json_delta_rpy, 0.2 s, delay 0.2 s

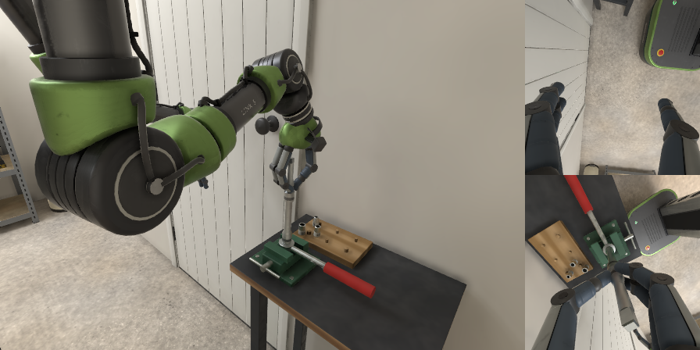R 439 -199 210, -9 5 -99, -89 45 10, 3, tips 0 -8 142, 12 11 144, -12 12 145. L 475 222 44, 0 0 -100, -100 0 0, 126, tips 0 75 145, 12 -74 147, -12 -74 147. Base. Camera -61 -494 485, 73 55 -40, 61 -79 1

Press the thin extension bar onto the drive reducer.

{"right": {"position": {"x": 0.8, "y": -0.1, "z": 13.4}, "grip": 0.00}, "left": {"position": {"x": 0.4, "y": -0.1, "z": -0.2}}}
